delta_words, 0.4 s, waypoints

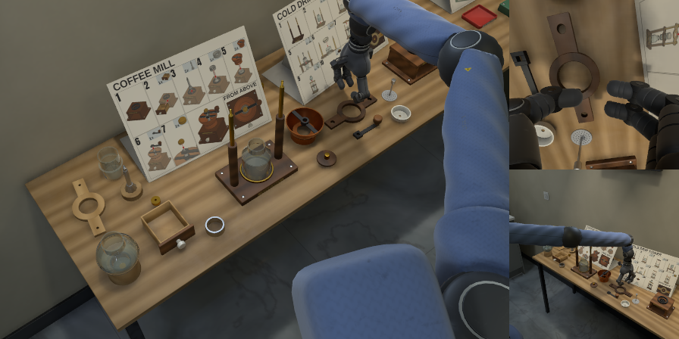R 289 1220 1194, 0 100 0, -40 0 92, 28, tips 0 -26 159, 15 25 160, -15 25 160. Base. Camera 2059, 0 81 59, 100 0 0

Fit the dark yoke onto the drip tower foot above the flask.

R left 5 down 61 away 7 ccw 1t500500500i500500500m500500500
